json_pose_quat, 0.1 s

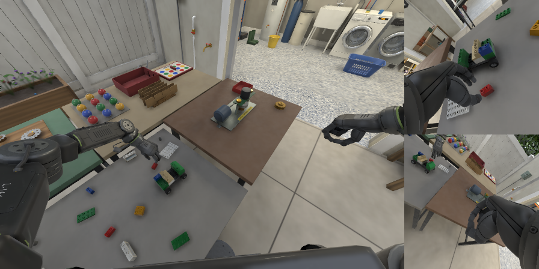R 372 -419 1091, 0 0 -100, 82 57 0, 0, tips 14 33 90, 17 42 91, 6 37 57, -8 35 50, -18 34 46. L 519 209 820, 0 0 -100, 37 93 0, 28, tips 13 -19 104, 20 -59 105, 5 -60 105, -8 -34 55, -18 -32 50. Base. Head -4 49. Camera 131 -7 1434, 65 -5 -75, -7 -100 0
{"right": {"position": [0.372, -0.419, 1.091], "rotation": [0.002, -0.463, -0.886, -0.001], "gripper": 0.000, "thumb": [0.014, 0.033, 0.090], "index": [0.017, 0.042, 0.091], "middle": [0.006, 0.037, 0.057], "ring": [-0.008, 0.035, 0.050], "little": [-0.018, 0.034, 0.046]}, "left": {"position": [0.519, 0.209, 0.820], "rotation": [0.001, -0.186, -0.982, -0.002], "gripper": 0.028, "thumb": [0.013, -0.019, 0.104], "index": [0.020, -0.059, 0.105], "middle": [0.005, -0.060, 0.105], "ring": [-0.008, -0.034, 0.055], "little": [-0.018, -0.032, 0.050]}, "base": [0.000, 0.000, 0.000], "head": [-0.074, 0.852]}

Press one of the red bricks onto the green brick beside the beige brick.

{"right": {"thumb": [0.014, 0.035, 0.090], "index": [0.017, 0.041, 0.091], "ring": [-0.009, 0.035, 0.049], "little": [-0.018, 0.034, 0.045]}, "left": {"position": [0.511, 0.212, 0.798], "rotation": [0.002, -0.206, -0.978, -0.002], "thumb": [0.012, -0.018, 0.104], "middle": [0.005, -0.059, 0.105]}}
